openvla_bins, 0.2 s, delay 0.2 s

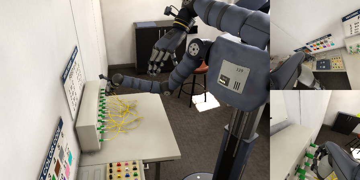R -206 32 1409, -39 80 45, -9 -52 85, 0, tips 18 37 105, 20 53 107, 7 44 71, -10 40 63, -21 39 57. L 103 -84 723, 5 85 53, 84 -32 44, 96, tips 15 12 123, 21 -106 124, 4 -106 125, -13 -107 122, -28 -104 102. Base. Camera 1787, -5 -85 -53

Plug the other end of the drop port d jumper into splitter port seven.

124 129 126 128 128 128 0 128 128 128 128 128 128 128 128 126 128 128 127 127 128 127 128 128 128 128 128 128 255 128 128 128 128 128 128 128 128 128 128 128 128 128 128 128 128 128 128
